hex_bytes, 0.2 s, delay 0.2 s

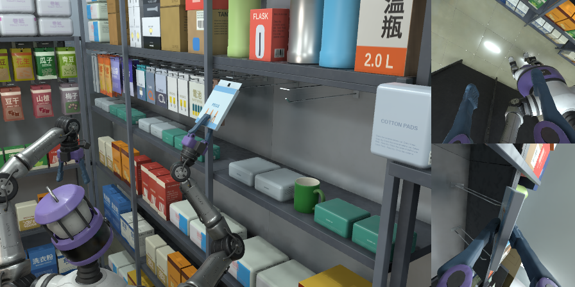R -23 317 1417, 49 -82 31, -69 -58 -44, 12. L -547 565 1483, 0 100 0, 98 0 -22, 100. Camera 2073, 0 27 96, 100 0 0

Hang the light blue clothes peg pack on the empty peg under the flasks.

6338627AD800800800FEC800800800800800800000
